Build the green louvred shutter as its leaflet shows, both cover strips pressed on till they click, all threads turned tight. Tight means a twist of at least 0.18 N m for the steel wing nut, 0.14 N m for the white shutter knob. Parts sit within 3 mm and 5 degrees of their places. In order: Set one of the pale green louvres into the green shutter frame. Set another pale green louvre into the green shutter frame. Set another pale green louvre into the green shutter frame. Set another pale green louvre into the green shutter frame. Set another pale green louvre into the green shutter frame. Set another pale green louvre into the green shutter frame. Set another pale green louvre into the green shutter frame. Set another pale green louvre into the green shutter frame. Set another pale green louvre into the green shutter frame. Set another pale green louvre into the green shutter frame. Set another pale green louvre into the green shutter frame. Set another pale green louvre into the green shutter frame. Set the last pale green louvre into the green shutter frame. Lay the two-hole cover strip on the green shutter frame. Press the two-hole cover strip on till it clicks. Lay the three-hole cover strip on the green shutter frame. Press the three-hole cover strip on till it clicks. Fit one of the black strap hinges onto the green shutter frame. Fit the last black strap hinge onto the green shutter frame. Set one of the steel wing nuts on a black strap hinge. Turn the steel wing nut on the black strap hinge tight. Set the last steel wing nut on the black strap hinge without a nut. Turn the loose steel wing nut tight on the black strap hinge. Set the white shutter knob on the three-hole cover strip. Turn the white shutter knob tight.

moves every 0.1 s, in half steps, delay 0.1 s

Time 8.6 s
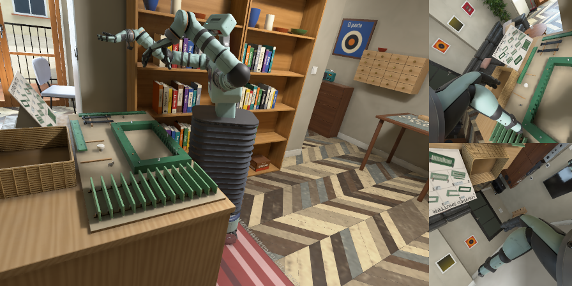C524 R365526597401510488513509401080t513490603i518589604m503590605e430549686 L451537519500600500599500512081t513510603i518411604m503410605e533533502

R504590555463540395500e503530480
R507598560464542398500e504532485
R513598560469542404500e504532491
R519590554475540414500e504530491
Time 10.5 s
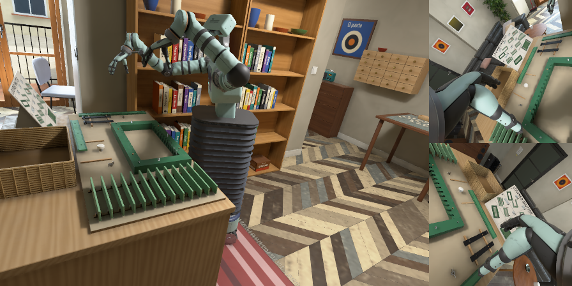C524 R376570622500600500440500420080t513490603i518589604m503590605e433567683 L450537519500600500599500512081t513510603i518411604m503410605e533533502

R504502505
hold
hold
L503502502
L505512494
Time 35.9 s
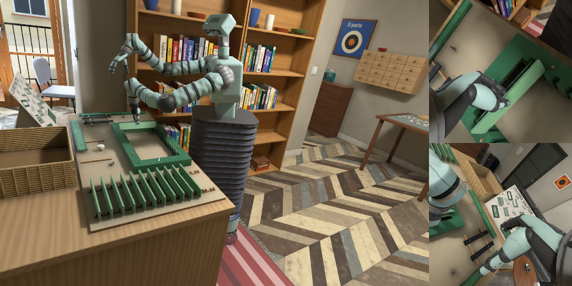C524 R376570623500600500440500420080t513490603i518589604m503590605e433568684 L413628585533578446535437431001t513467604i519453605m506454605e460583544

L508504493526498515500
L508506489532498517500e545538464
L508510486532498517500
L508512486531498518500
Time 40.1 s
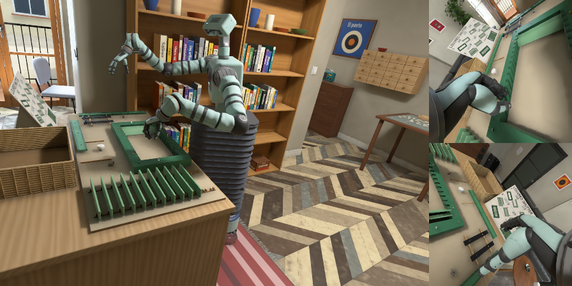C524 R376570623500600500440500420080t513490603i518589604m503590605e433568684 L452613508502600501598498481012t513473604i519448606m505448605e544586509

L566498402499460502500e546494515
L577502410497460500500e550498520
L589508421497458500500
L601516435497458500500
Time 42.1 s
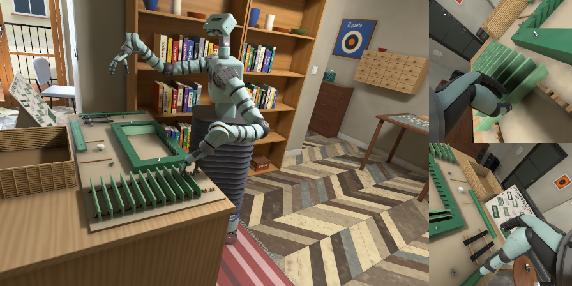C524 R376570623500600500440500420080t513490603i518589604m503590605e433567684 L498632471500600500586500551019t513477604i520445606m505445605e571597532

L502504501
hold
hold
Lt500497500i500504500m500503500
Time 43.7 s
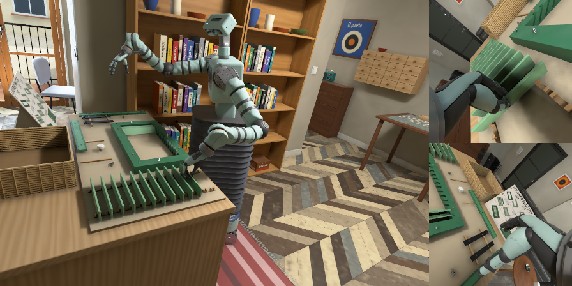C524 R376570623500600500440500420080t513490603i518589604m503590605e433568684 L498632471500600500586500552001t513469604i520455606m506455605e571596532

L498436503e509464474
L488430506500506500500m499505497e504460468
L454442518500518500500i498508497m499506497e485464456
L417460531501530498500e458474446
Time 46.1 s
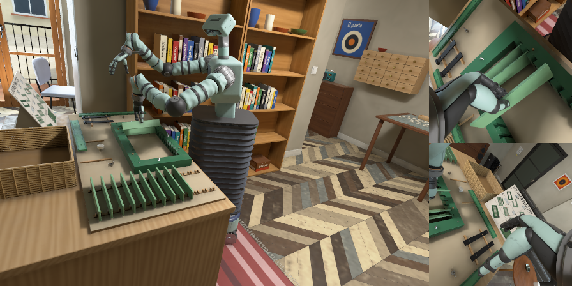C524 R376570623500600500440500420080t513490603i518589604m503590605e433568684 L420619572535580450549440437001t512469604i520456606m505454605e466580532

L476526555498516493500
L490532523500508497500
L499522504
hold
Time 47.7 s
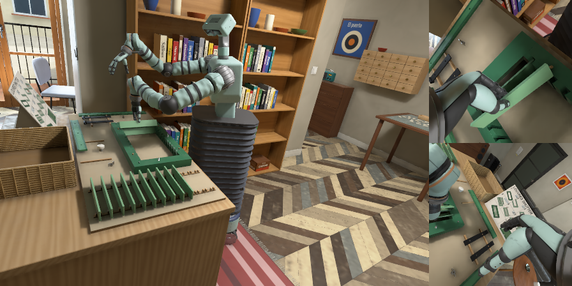C524 R376570623500600500440500420080t513490603i518589604m503590605e433568684 L415624582532581450550441436001t512469604i520456606m505454605e463583538

hold
hold
L503504500500502503500
L504504498499504504500
L505504496496506505500
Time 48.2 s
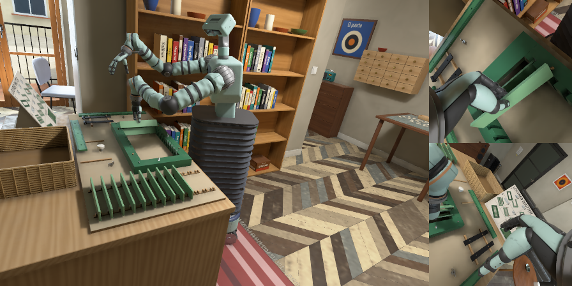C524 R376570623500600500440500420080t513490603i518589604m503590605e433568684 L415625582530581450551442436001t512469604i520456606m505454605e464584538

L505506496498506503500
L505508496499502502500
L505508496
L505508496
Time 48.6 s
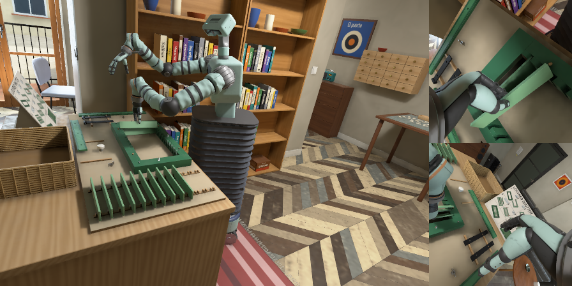C524 R376570623500600500440500420080t513490603i518589604m503590605e433568684 L416626581527581448550442436001t512469604i520456606m505454605e465585537

L505508496
L506506499
L507504500
L506504499501498498500
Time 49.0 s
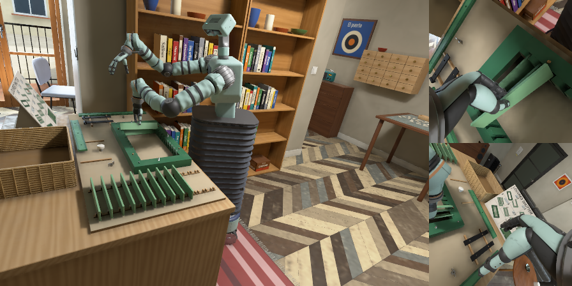C524 R376570623500600500440500420080t513490603i518589604m503590605e433568684 L417627580527581448550442436001t512469604i520456606m505454605e466586536

L502506497502496497500e502506504
L501508496504496495500e501506506
L501506496504496495500
L500504497
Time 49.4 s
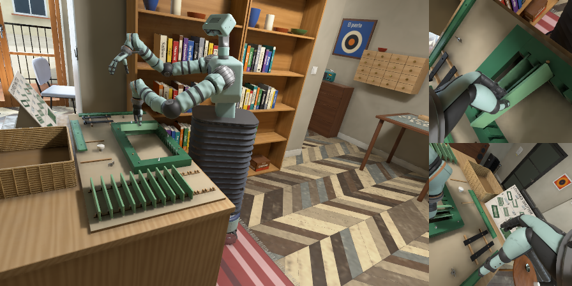C524 R376570623500600500440500420080t513490603i518589604m503590605e433568684 L417628580531581450550442436001t512469604i520456606m505454605e467587536

L501502498500498500500i498507497
hold
hold
L504502498511500508500
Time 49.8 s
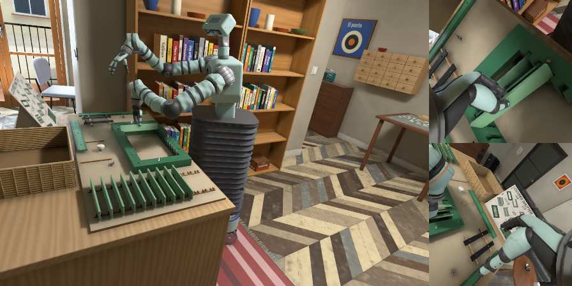C524 R376570623500600500440500420080t513490603i518589604m503590605e433568684 L417628579532581451550442436001t512469604i520456606m505454605e467587536

L506504495522502517500
L509508492526502519500
L510512490527502518500
L510512490527500518500
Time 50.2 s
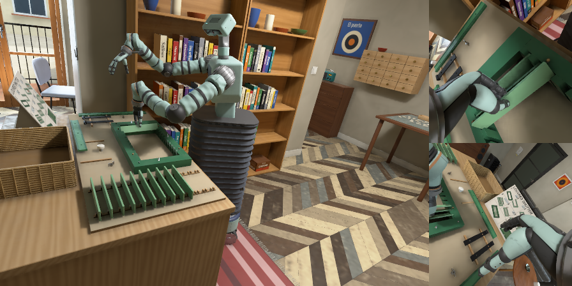C524 R376570623500600500440500420080t513490603i518589604m503590605e433568684 L418629578521591465555459428001t512469604i520456606m505454605e477593530

L508512489527500520500
L508514489526502519500
L510516490524502518500t503488496m499508496
L509514492519500514500
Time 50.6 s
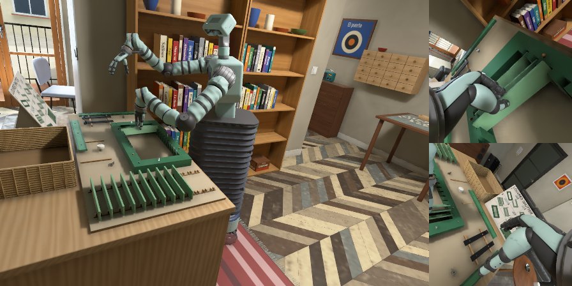C524 R376570623500600500440500420080t513490603i518589604m503590605e433568684 L419632576508598483559482421001t512468604i520455606m505454606e490600526

L506512495514500511500
hold
L500508500502500504500
L500506500
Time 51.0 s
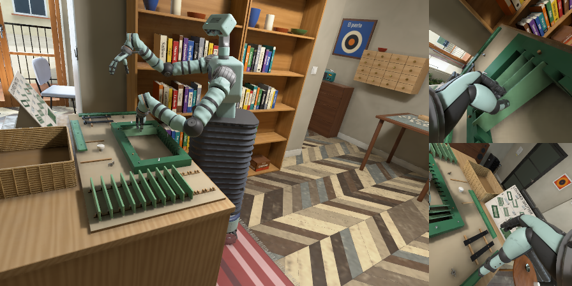C524 R376570623500600500440500420080t513490603i518589604m503590605e433568684 L420633575501600491560492420002t512468603i521454606m505453606e494602525

hold
Lt503491498i498508498m500507497
Lt501497499i500503499m500502499
Lt500501500i500500499m500499500
Lt500501500i499499500
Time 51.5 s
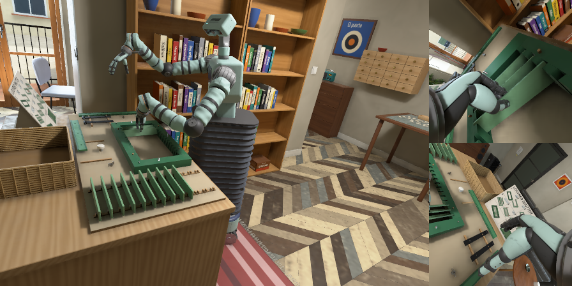C524 R376570623500600500440500420080t513490603i518589604m503590605e433568684 L419633575501600492560493420004t512470604i521454606m505452607e495602525

Lt500501500i499498500m500498500
Lt500502500i500498500m500498500
Lt500502500i500497500m499496500
Lt500502500
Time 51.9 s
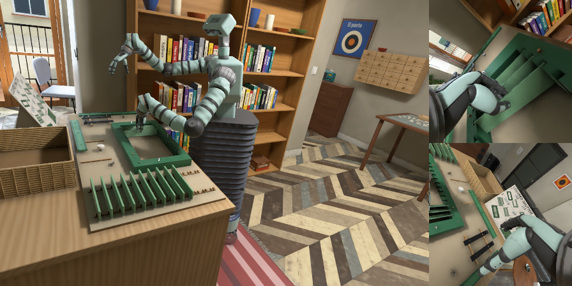C524 R376570623500600500440500420080t513490603i518589604m503590605e433568684 L419633575500600492560493420009t512472604i521451606m505451606e495602525

Lm499496500
Lm500495500
L501498506t500499500
L495482514t500498500
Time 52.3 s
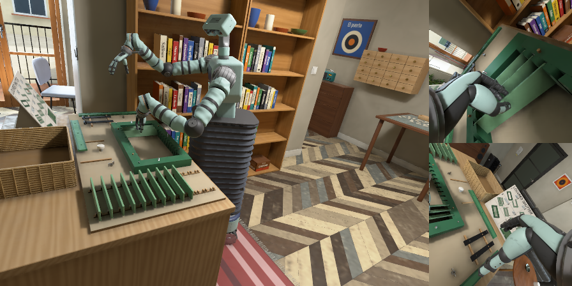C524 R376570623500600500440500420080t513490603i518589604m503590605e433568684 L420633575500600492560493420011t512473604i521449607m504451604e495602525

L492462517t500497500m500495502e472486501
L501444498500496500500i500499499m500496501e482476487
L516438472500490500500t501500500i500498499m501500500
L534456435502480501500m501502499
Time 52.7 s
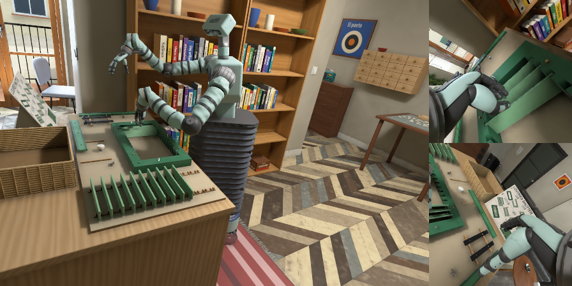C524 R376570623500600500440500420080t513490603i518589604m503590605e433568684 L420622574501600492563493423011t512471604i520449606m505445606e493597522

L545480404503470502500t500502500
L551490391503466500500i499500500e589476451
L551492391503466500500m500501500e590476460
L550494393502466501500e590472467
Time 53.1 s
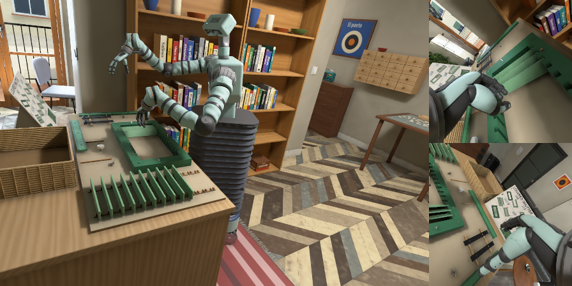C524 R376570623500600500440500420080t513490603i518589604m503590605e433568684 L430618551501600495580496440012t512473604i520448606m505448605e513592511

L550494393500466500500i500501500e586470475
L550492393500466500500e582472484
L551492391502466501500e577476490
L550492390502466501500e571478495
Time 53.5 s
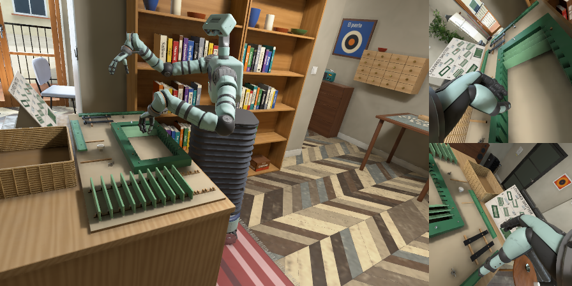C524 R376570623500600500440500420080t513490603i518589604m503590605e433568684 L441615526501600497593498462012t512473604i520449606m505448605e532587508

L551492388500464500500e562482501
L553492390500464500500e552484504
L551494391502466501500e546486505
L553494392502464501500e538490506
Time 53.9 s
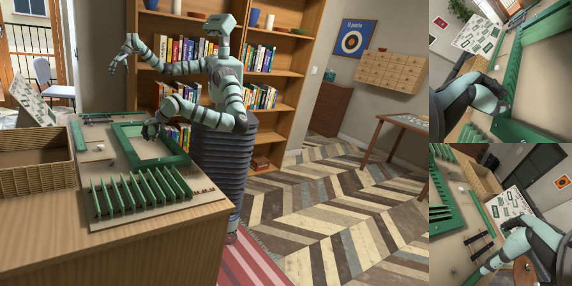C524 R376570623500600500440500420080t513490603i518589604m503590605e433568684 L452613502500600499599500488012t512473604i520449606m505448605e546585509

L559496394500462500500e535490506
L570502400500460500500e539494512
L581510411500458500500e544500518
L593518425498456499500e552504527
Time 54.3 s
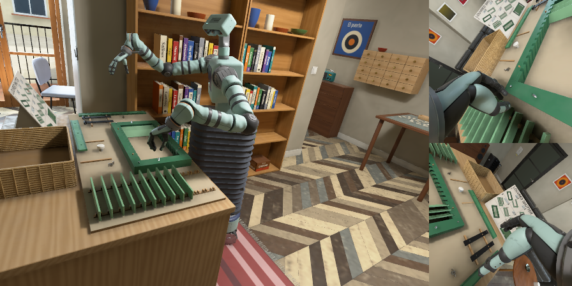C524 R376570623500600500440500420080t513490603i518589604m503590605e433568684 L467613480499600501598501518012t512473604i520449606m505448605e555584512

L601524438498454499500e556506532
L598530449498458499500e551510536
L586534459500464497500e538514533
L554536475500476497500e520514523
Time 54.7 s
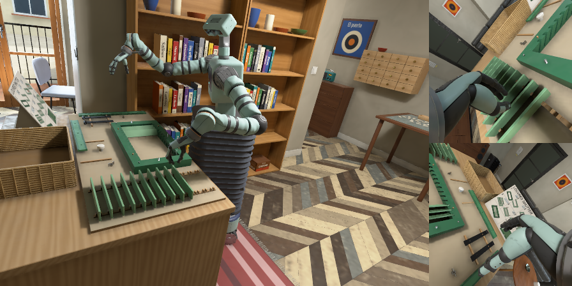C524 R376570623500600500440500420080t513490603i518589604m503590605e433568684 L487618468499600501588500547012t512473604i520449606m505448605e566587520

L524538491498490499500
L508526499
hold
L503502502
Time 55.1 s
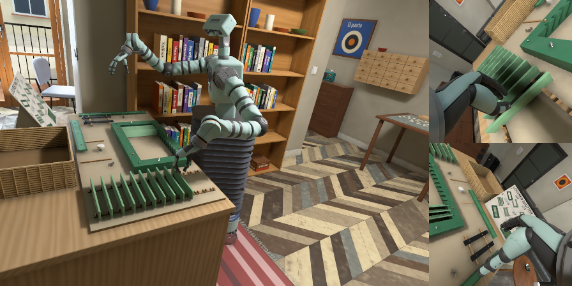C524 R376570623500600500440500420080t513490603i518589604m503590605e433568684 L490623466500600500586500551012t512473604i520449606m505448605e567590523

hold
L503504502t500503501i500497500m500497500
L505522504500498500500i500496500
L508538503t500503500
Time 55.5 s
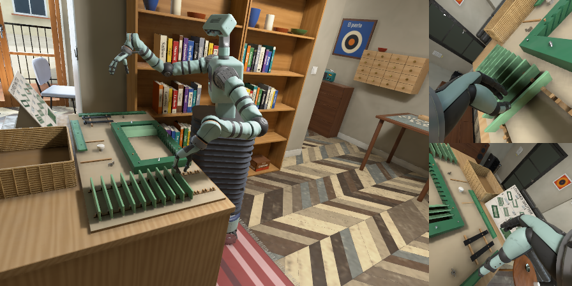C524 R376570623500600500440500420080t513490603i518589604m503590605e433568684 L490626466500600500586500551016t512475605i520446606m505446605e567591523

L505540504
L503536502
L503522502
hold
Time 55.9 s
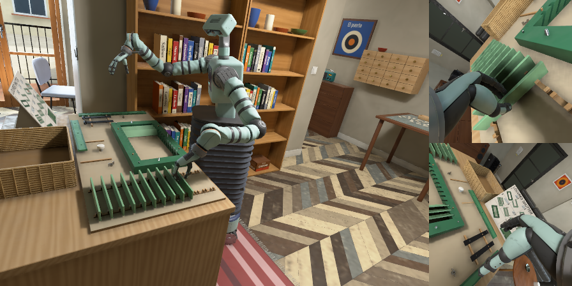C524 R376570623500600500440500420080t513490603i518589604m503590605e433568684 L491633467500600500586500552019t512476604i520445606m505445605e566595526

hold
hold
Lt501495500i500506500m500505500
hold
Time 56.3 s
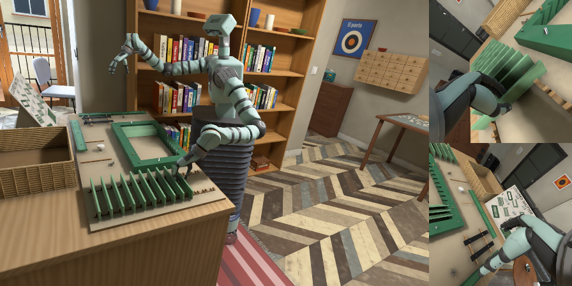C524 R376570623500600500440500420080t513490603i518589604m503590605e433568684 L491633467500600500586500552017t512475604i520446606m505446605e566595526

Li500506500m500505500
Lt500496501i500507500m500505500
Lt500496501i500507500m500505500
Lt500495500i500507499m500506500
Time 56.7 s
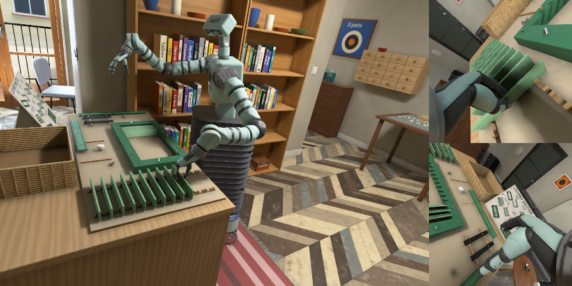C524 R376570623500600500440500420080t513490603i518589604m503590605e433568684 L491633467500600500586500552005t513470605i520453607m506453606e566595526

Li500504499
Lt500493497i499506498m500502498
Lt501487495i498507497m499504497
Lt501484494i497509496m499506496
L502488501
L502464501
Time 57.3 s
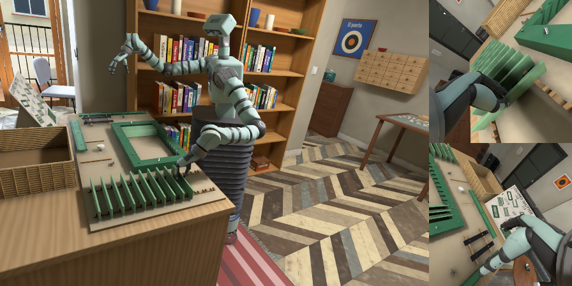C524 R376570623500600500440500420080t513490603i518589604m503590605e433568684 L491633467500600500586500552001t513469605i521455606m505454605e566594525

L499442504
L495428506500502500500e506460475
L470434517500514500500e491464468
L432452534500530500500e467470458
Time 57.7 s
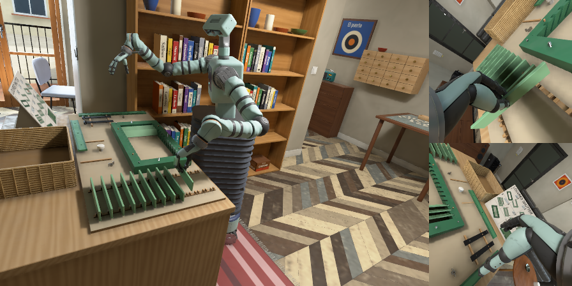C524 R376570623500600500440500420080t513490603i518589604m503590605e433568684 L489619468500600500587500550001t512469605i520455606m505454605e567587521

L407468548500540500500e449476454
L399478559500544497500e439478455
L403484573498544493500e435478457
L414492585496544489500
